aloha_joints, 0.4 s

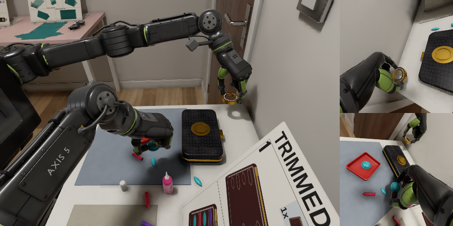R joints 95 23 -83 98 73 -69 39, 500 31 69, 0 -1 -100, 77 64 -1, 16, tips 17 23 107, 18 65 108, 6 44 68, -10 41 60, -21 41 54. L joints 96 22 -77 28 100 -70 -36, 704 241 87, 1 0 -100, -78 63 -1, 28, tips 14 -17 124, 15 -76 125, 7 -46 63, -10 -43 56, -22 -42 51. Torso joints 234. Base. Camera 604 -295 475, -13 74 -66, 99 13 -5
[1.672, 0.392, -1.346, 0.486, 1.749, -1.225, -0.627, 0.29, 0.014, -0.017, 0.124, 0.015, -0.076, 0.125, 0.007, -0.046, 0.063, -0.010, -0.043, 0.056, -0.022, -0.042, 0.051, 1.663, 0.393, -1.449, 1.712, 1.281, -1.206, 0.680, 0.17, 0.017, 0.023, 0.107, 0.018, 0.065, 0.108, 0.006, 0.044, 0.068, -0.010, 0.041, 0.060, -0.021, 0.041, 0.054, 0.234, 0.000, 0.000, 0.000]

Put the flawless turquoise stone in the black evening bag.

[1.671, 0.395, -1.346, 0.490, 1.749, -1.224, -0.625, 0.14, 0.015, -0.030, 0.122, 0.016, -0.064, 0.123, 0.007, -0.046, 0.063, -0.010, -0.042, 0.056, -0.022, -0.042, 0.051, 1.666, 0.105, -1.455, 1.216, 1.328, -1.135, 0.465, 0.01, 0.017, 0.026, 0.105, 0.019, 0.060, 0.106, 0.006, 0.044, 0.064, -0.010, 0.043, 0.057, -0.021, 0.042, 0.051, 0.235, 0.000, 0.000, 0.000]
